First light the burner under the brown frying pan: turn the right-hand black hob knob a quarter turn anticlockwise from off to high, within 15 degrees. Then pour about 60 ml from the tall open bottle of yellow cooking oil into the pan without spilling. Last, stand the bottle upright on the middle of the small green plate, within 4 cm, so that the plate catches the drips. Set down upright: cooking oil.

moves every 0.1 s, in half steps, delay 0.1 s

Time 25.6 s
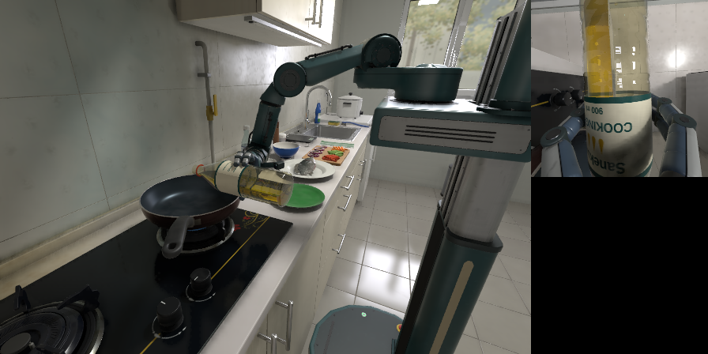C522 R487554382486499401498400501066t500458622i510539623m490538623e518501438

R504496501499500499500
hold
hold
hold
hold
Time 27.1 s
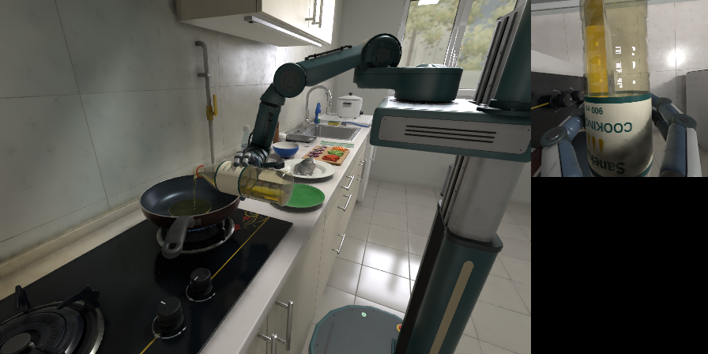C522 R487554382486499401497400502066t500458622i510539623m490538623e518501438

hold
hold
hold
hold
hold
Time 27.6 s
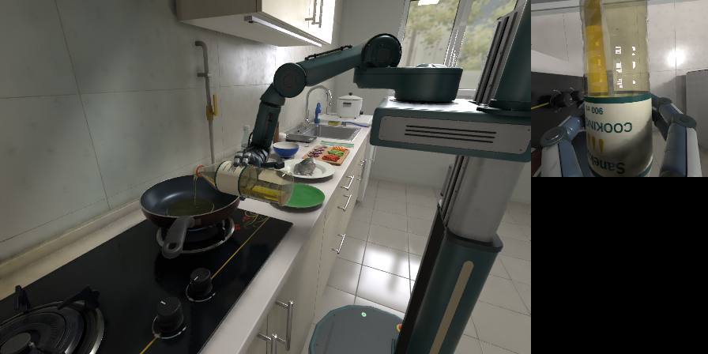C522 R487554382486499401497400502066t500458622i510539623m490538623e518501438

hold
hold
hold
hold
hold
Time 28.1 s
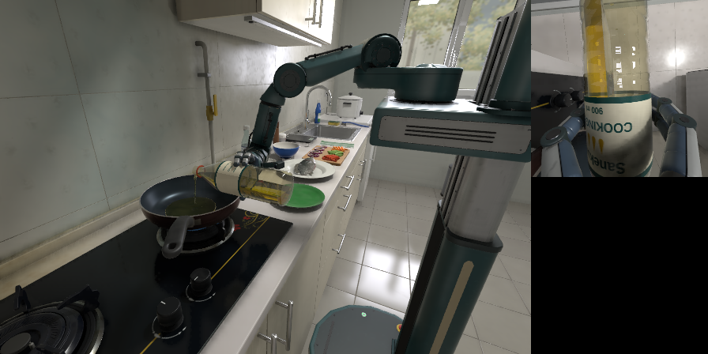C522 R487554382486499401497400502066t500458622i510539623m490538623e518501438

hold
hold
hold
hold
R503498500503500506500
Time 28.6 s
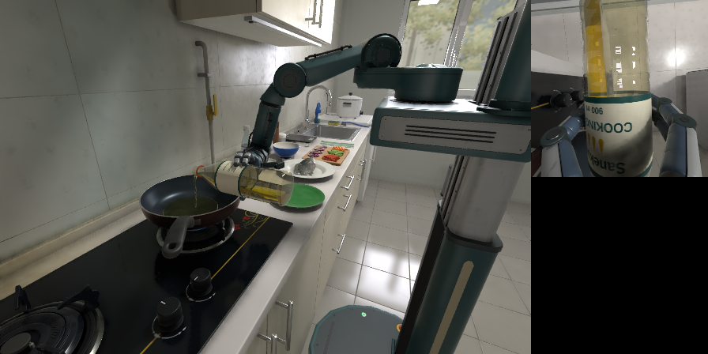C522 R487554382486499401497400502066t500458622i510539623m490538623e518501438

R503498500506500511500
R501496501510500515500
R501494504512500520500
R500490503512500522500
R499484504513500524500
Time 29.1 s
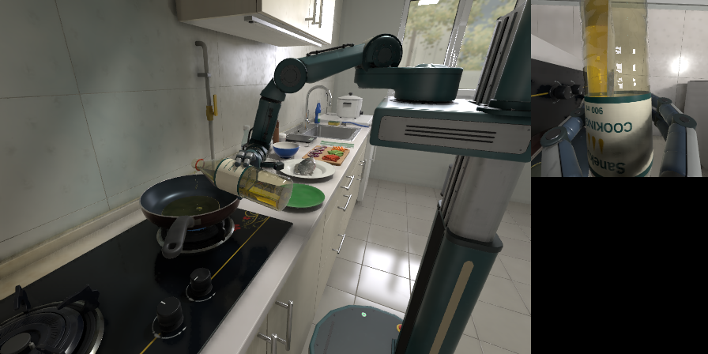C522 R487554382485505401510401494066t500458622i510539623m490538623e518499438

R497480506516500527500
R496478507519500529500
R499478510519500529500
R503480517518500531500
R510482527518502531500e526468516
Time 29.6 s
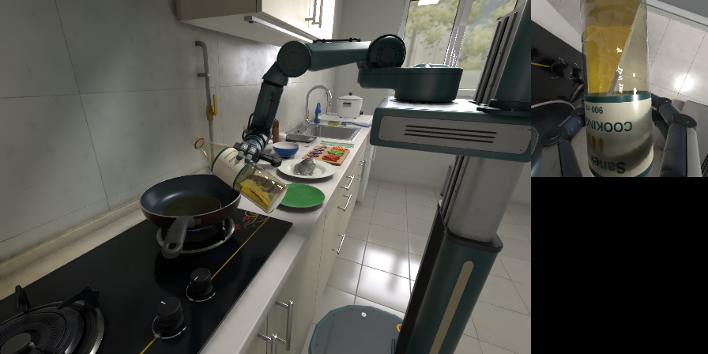C522 R486550384482517403536409478066t500458622i510539623m490538623e520488439

R519486535518502528500
R529490548519504527500
R536494557520504528500
R544496567520504528500
R548500574519506527500
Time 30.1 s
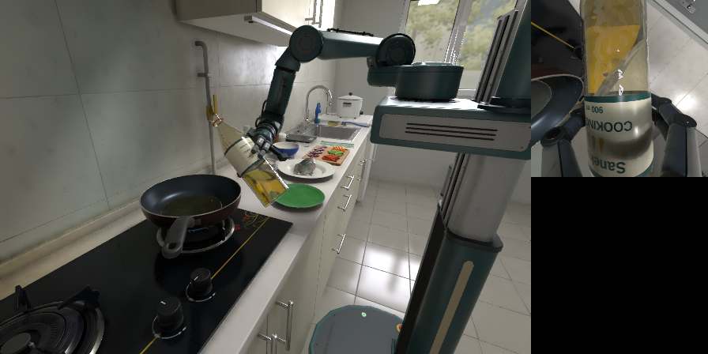C522 R492548397473529408558428461066t500458622i510539623m490538623e528479446

R552502578519506527500
R555502578520506528500
R552502578520506528500
R552502578519506527500
R554502580519506527500
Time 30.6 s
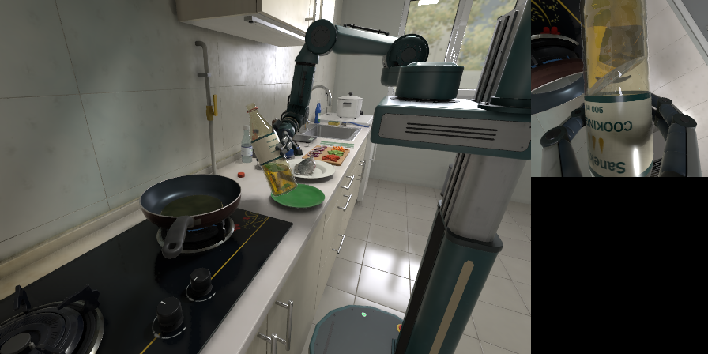C522 R505549418458536417570455445066t500458622i510539623m490538623e542473459

R555506578519508527500e569500550
R555516578519508527500
R555526578519508524500
R552538575516506518500
R548548568513506515500
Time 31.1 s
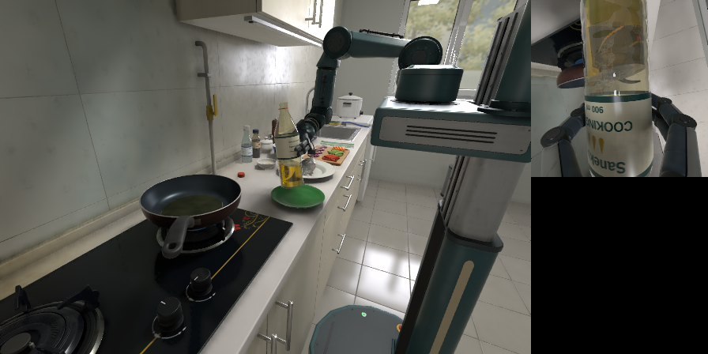C522 R520554440443538428573484434066t500458622i510539623m490538623e559474474

R542550560512506511500
R536546549509506508500
R529538539507506507500
R523530531507504504500
R517520519504504501500
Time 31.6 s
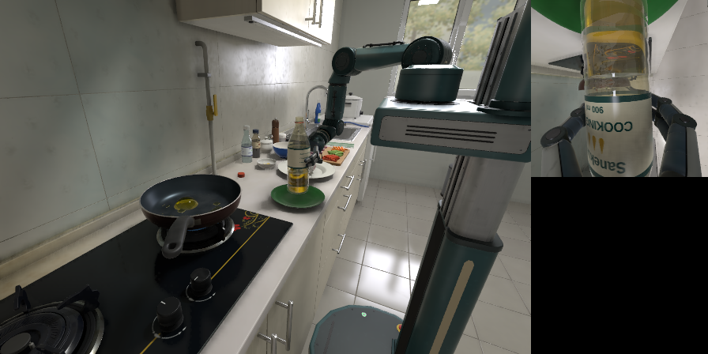C522 R530566455435538434570496429066t500458622i510539623m490538623e572487485

R512512511501502501500
R504504504
hold
hold
hold
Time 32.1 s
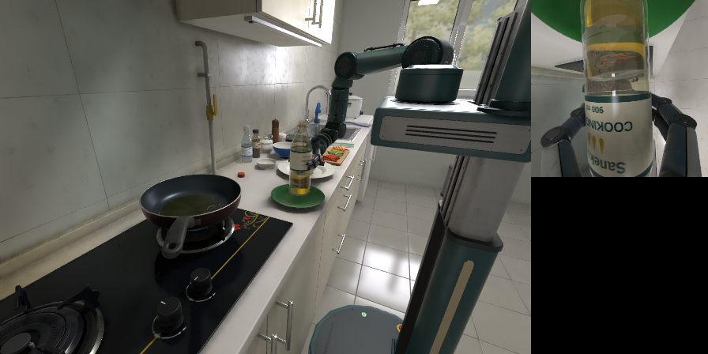C522 R532569458434538435570498428066t500458622i510539623m490538623e575490487

R500498497
R499500496501500501500
R497500494
hold
hold
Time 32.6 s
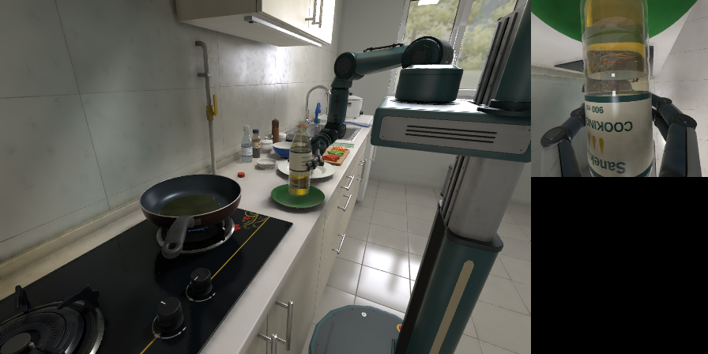C522 R531569457434538435570499428066t500458622i510539623m490538623e574491486

hold
hold
hold
hold
R501502499
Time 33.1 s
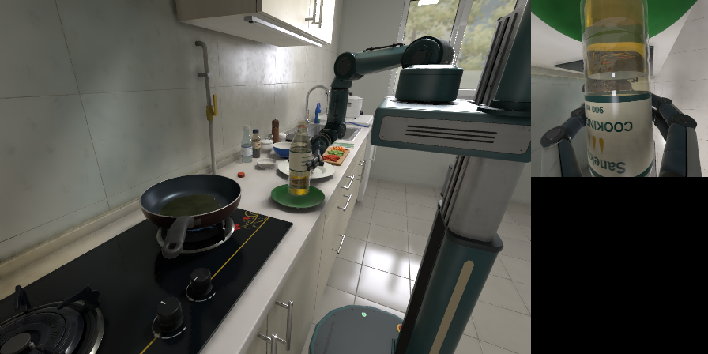C522 R531569457434538435570499428066t500458622i510539623m490538623e574491486

R501510499
R501516499
R501520499501500499500
R501518499
R501514499
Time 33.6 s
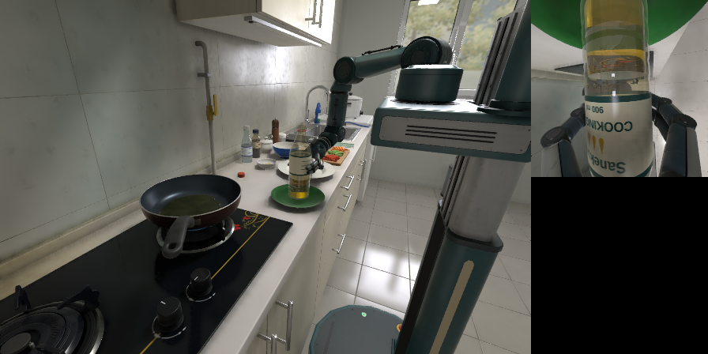C522 R531573457434539435570499428066t500458622i510539623m490538623e574494487

R501508499
R500506497503502500500
hold
hold
R499502499
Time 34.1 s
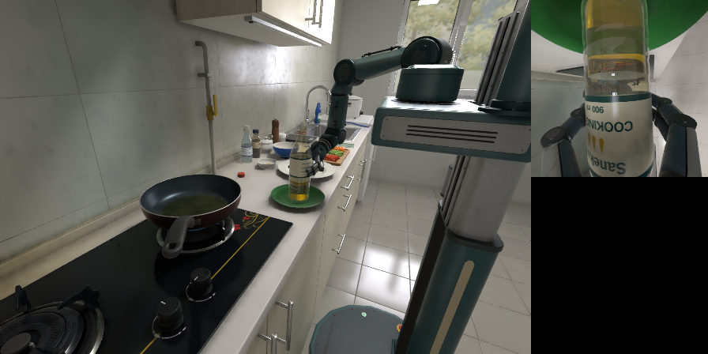C522 R531575457434539436569499428066t500458622i510539623m490538623e574496486

hold
R499504499t500524497i500480498m500481498
Rt500508500i500493500m500493500
Rt500499500i500501500m500501500
R500504500t500498500i500502500m500502500
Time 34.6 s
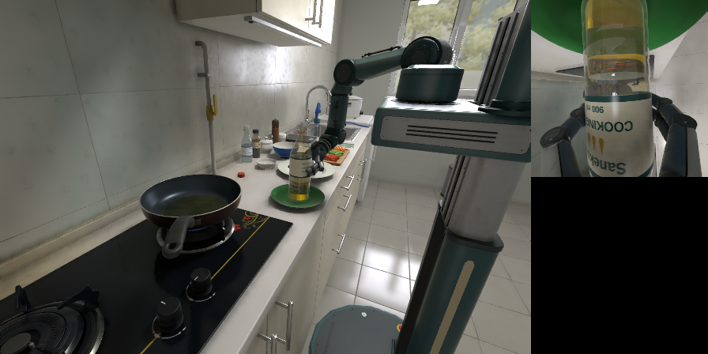C522 R531575457434539436569499428068t500457622i510540623m490539623e574496487

Rt500498500i500503500m500503500
R501502501t500497500i500503500m500503500
Rt500489500i500511500m500512500
R506498503t500482500i500519500m500520500
R510496507i500514500
